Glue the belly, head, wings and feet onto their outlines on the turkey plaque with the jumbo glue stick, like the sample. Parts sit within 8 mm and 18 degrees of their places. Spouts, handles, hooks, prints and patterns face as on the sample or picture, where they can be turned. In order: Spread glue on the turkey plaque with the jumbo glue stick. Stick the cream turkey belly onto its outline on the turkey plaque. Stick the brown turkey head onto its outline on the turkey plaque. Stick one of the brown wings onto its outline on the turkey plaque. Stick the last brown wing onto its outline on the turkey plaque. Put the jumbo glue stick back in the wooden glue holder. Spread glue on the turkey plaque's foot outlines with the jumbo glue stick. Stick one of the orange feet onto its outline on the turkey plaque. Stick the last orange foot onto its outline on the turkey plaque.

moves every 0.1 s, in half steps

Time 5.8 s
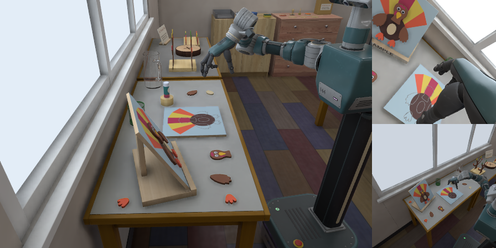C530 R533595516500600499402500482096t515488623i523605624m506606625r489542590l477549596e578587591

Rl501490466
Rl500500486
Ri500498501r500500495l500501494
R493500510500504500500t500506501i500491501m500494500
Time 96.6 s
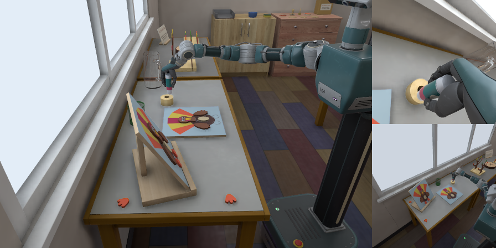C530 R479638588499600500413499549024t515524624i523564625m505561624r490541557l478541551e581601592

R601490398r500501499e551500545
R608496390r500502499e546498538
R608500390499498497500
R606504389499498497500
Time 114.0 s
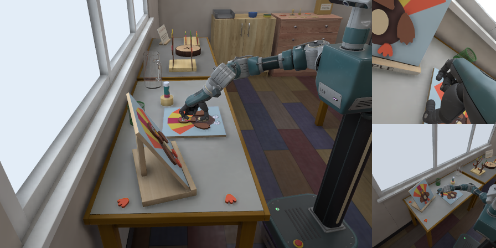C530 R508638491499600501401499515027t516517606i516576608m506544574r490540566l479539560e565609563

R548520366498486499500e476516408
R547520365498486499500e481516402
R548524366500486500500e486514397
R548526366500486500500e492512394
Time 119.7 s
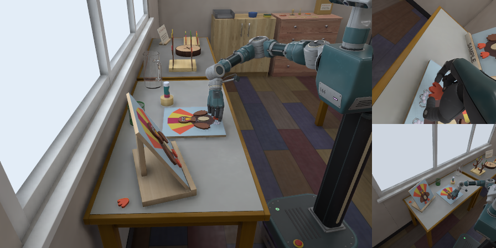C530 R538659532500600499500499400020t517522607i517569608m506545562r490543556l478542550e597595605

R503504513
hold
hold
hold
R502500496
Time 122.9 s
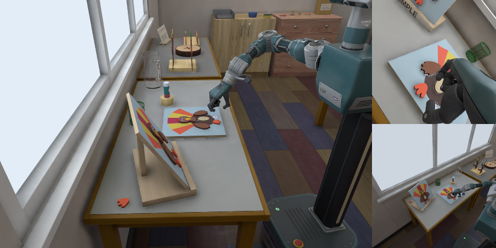C530 R538651536500600500410500456028t516517606i516576608m506544574r490539565l478539559e609590612

R501484507502604501500e447510476
R501484507501608503500
R501486507502600501500
R502490505502582501500
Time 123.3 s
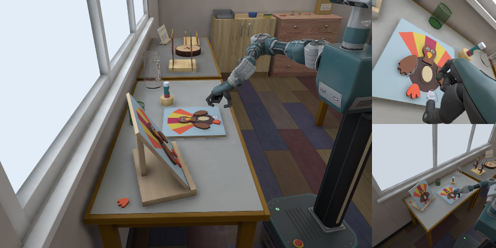C530 R538647537499600500405499532028t516517606i516576608m506544574r490540566l478539559e597593605

R503494504503556499500
R504496502503528499500
hold
hold
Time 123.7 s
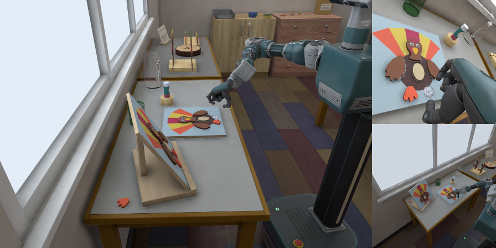C530 R538646538499600501417499555028t516517606i516576608m506544574r490540566l478539559e591595601

hold
R502500496500500500500
B501502500
B502508500
B505515500
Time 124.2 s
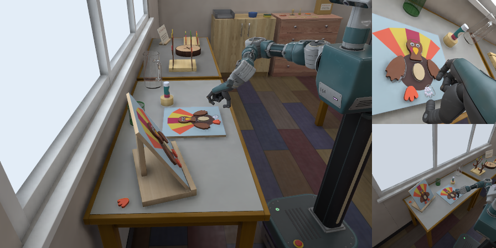C530 R538647538499600500417499555028t516517606i516576608m506544574r490540566l478539559e591595600

B507523499
B510529499
B511536499
B513541499
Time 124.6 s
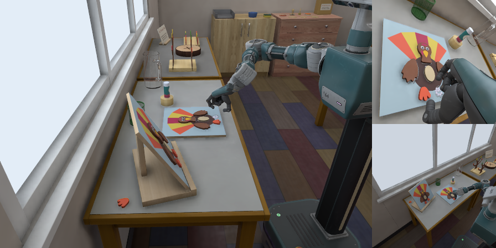C530 R537647526499600500417499555028t516517606i516576608m506544574r490540566l478539559e589595589

B515547499
B517552499
B519557499
B520561498
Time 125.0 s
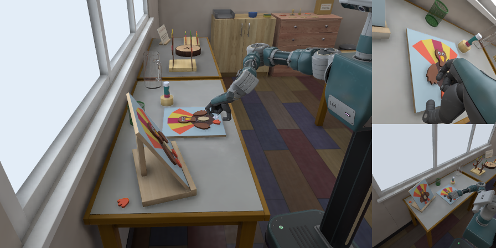C530 R534647505499600500417499556028t516517606i516576608m506544574r490540566l478539559e587595568

B521565498
B522568498
B523571498
B524573498
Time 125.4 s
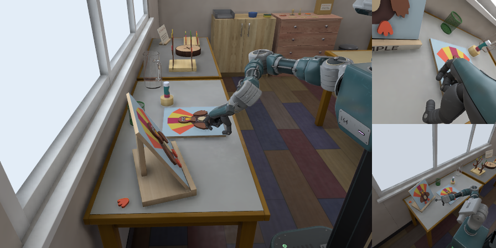C530 R531647481499600500417499556028t516517606i516576608m506544574r490540566l478539559e583595540

B524574498
B524575498
B524575498
B524574498
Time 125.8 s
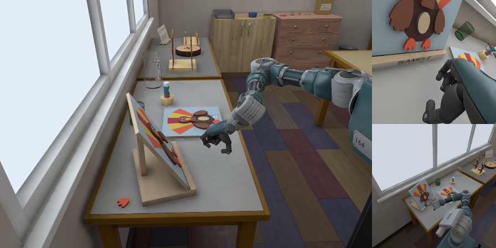C530 R526647447499600501418499557028t516517606i516576608m506544574r490540566l478539559e580595509

B524572498
B523570498
B522567498
B520564498
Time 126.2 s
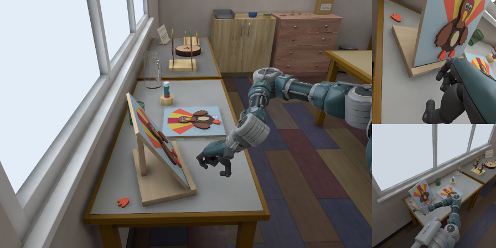C530 R522647421499600501418499557028t516517606i516576608m506544574r490540566l478539559e576595480

B519560499
B518556499
B517551499
B515545498
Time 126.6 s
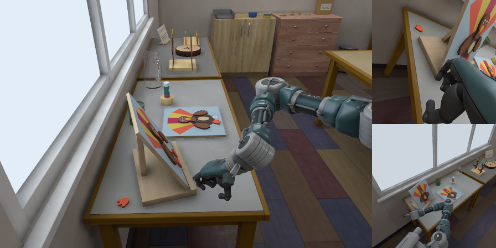C530 R518647394499600501418499557028t516517606i516576608m506544574r490540566l478539559e572595456

B513539499
B511533499
B509527499
B506521499
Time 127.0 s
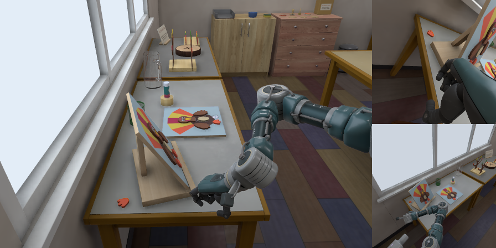C530 R516647380499600501418499558028t516517606i516576608m506544574r490540566l478539559e570595442

B504514500
hold
hold
hold
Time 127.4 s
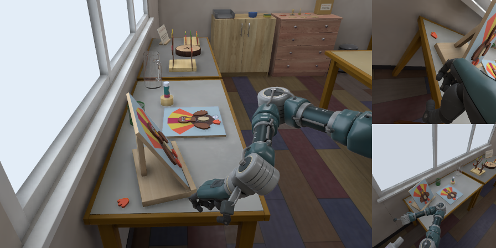C530 R516647376499600501418499558028t516517606i516576608m506544574r490540566l478539559e570595438

hold
hold
hold
hold
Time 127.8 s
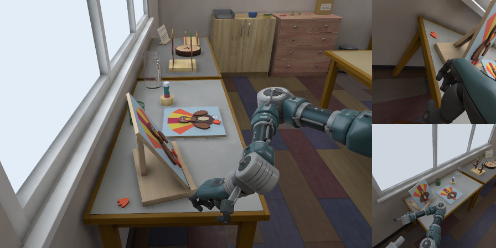C530 R516647377499600501418499558028t516517606i516576608m506544574r490540566l478539559e570595438

hold
R481506502500506500500
R454514507498512499500
R423522511498518499500
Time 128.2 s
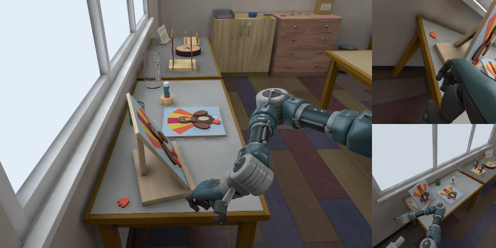C530 R511648377500600500421500561028t516517606i516576608m506544574r490540566l478539559e568596436

R403526517500522500500
R390528515502522501500
R387528516502520501500e451512454
R387524516501514503500e454508453
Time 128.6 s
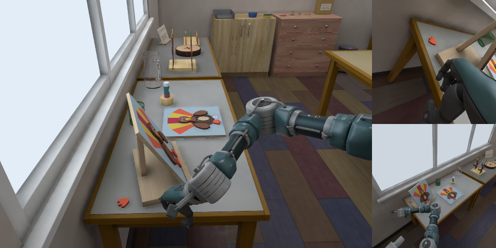C530 R490654380501600500430501572028t516517606i516576608m506544574r490540566l478539559e559600428

R388520519501512503500e454506448
R388516523501508503500
R389516530501506503500
R394516544501504503500
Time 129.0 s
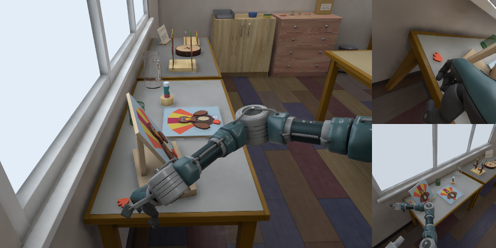C530 R467658385501600500435500576028t516517606i516576608m506544574r490540566l478539559e550601417

R405514558
R426512573
R448510579
R465508576
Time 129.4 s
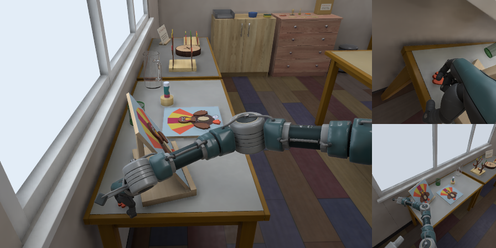C530 R451661399500600500436500577028t516517606i516576608m506544574r490540566l478539559e546602410

R477504565
R488502543e494498495
R495500524e495496496
R498498508
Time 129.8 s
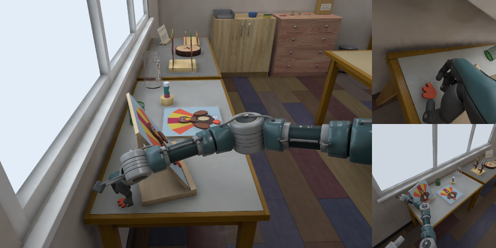C530 R448662409500600500436500577028t516517606i516576608m506544574r490540566l478539559e545602410

hold
R503498499500500500500
R503498499
hold
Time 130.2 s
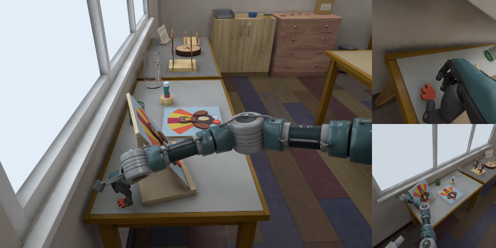C530 R447662409500600500436500577028t516517606i516576608m506544574r490540566l478539559e545602410

hold
R499514497
R497532496500498500500
R497538496
R501530498
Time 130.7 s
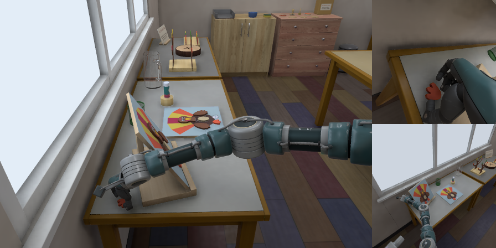C530 R447666409500600500435500576028t516517606i516576608m506544574r490540566l478539559e544604407

R503518499
R504512500
hold
hold
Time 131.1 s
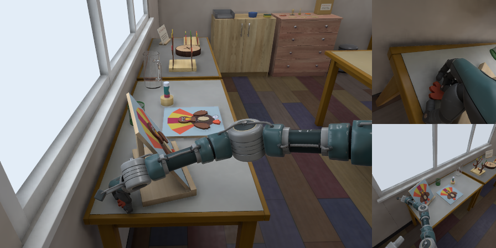C530 R446670409500600500435500576027t516517606i516576607m506544574r490540566l478539559e544605406

R504502497t500503500i500497500
R504500497t500505500i500495500
hold
Rt501503500i501496501
Rt501502500i501496501
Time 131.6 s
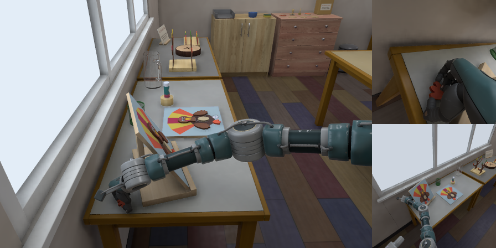C530 R446670409500600500435500576021t516521606i517571607m506544574r490540566l478539559e544605406

Rt500499500i500499500
R504492497t499501499i500497499m500500498r500500498l501500498
R504480495t500504499i501495498m500500497r500500497
R507460486m500500497r500500497l501500497
